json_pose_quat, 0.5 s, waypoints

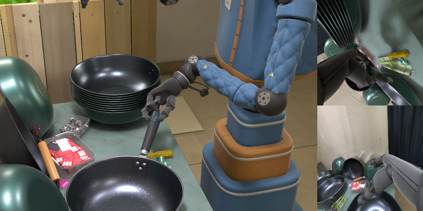R 550 -128 419, 6 76 -64, 99 4 15, 96, tips 17 -13 122, 29 106 123, 6 107 125, -18 107 121. L 452 197 135, 49 80 -34, -68 59 42, 24, tips 17 -27 123, 25 -68 124, 6 -68 124, -13 -41 58. Camera 827 1543 1008, -24 -83 -51, -96 27 1
{"right": {"position": [0.550, -0.128, 0.419], "rotation": [0.256, -0.604, -0.675, -0.337], "gripper": 0.096, "thumb": [0.017, -0.013, 0.122], "index": [0.029, 0.106, 0.123], "middle": [0.006, 0.107, 0.125], "ring": [-0.018, 0.107, 0.121]}, "left": {"position": [0.452, 0.197, 0.135], "rotation": [0.423, -0.226, 0.786, 0.389], "gripper": 0.024, "thumb": [0.017, -0.027, 0.123], "index": [0.025, -0.068, 0.124], "middle": [0.006, -0.068, 0.124], "ring": [-0.013, -0.041, 0.058]}}

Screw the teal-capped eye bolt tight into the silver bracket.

{"right": {"position": [0.551, -0.128, 0.418]}, "left": {"rotation": [0.226, 0.118, 0.810, 0.528], "gripper": 0.010, "thumb": [0.022, -0.064, 0.107], "index": [0.023, -0.047, 0.117], "middle": [0.006, -0.049, 0.116]}}
